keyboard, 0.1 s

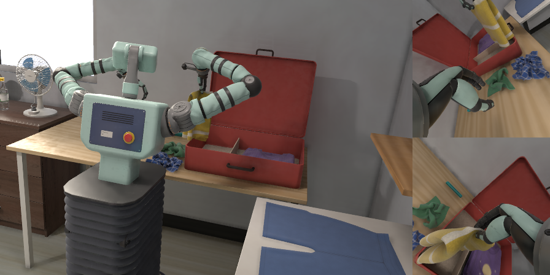R 4 360 1819, 0 100 0, 25 0 97, 1, tips 6 34 103, 18 45 104, 4 50 105. L -319 445 1940, 0 100 0, -98 0 -19, 35, tips 12 -15 104, 18 -63 105, 3 -63 105. Base. Camera 748, 2 31 95, 100 -8 0

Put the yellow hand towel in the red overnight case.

R> x1 B 0 -20 -0.1
